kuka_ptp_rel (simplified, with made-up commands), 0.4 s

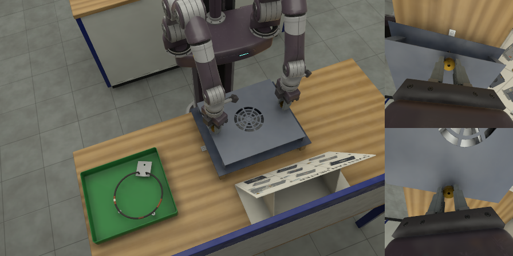R joints -8 20 30 95 0 35 69, 440 -134 145, 0 0 -100, 87 49 -1, 25. L joints -4 14 33 103 0 30 -76, 403 164 144, 0 0 -100, 99 16 0, 25. Torso joints 744. Base. Camera 1088 -286 1277, -51 5 -86, 22 97 -7

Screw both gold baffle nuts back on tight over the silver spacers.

R: GRIP(53.6)
L: PTP_REL {A1 -0.11, A2 0.07, A3 -0.03, A4 -0.09, A5 -0.03, A6 0.04, A7 0.12}
L: GRIP(53.8)
